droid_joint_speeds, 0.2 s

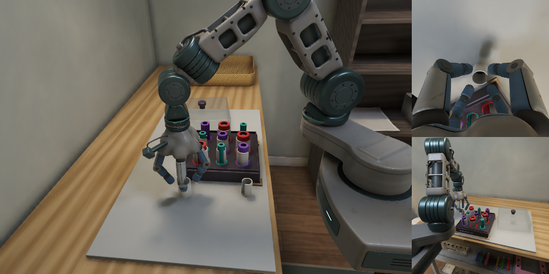R joints 55 -72 27 107 0 46 95, 521 -26 71, 0 0 -100, 20 -98 0, 48, tips 0 -34 157, 33 0 158, 0 33 157, -33 0 157. Torso joints 578. Base. Camera 370 536 552, 12 -84 -52, -99 -12 -4

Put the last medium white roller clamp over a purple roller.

[-0.01, 0.01, 0.13, 0.04, 0.00, -0.17, 0.00, 0.75, 0.000, 0.014, 0.000, -0.016, 0.000, 0.000, 0.000, -0.015, 0.000, 0.016, 0.000, 0.000, 0.000, 0.000, 0.000, 0.00]
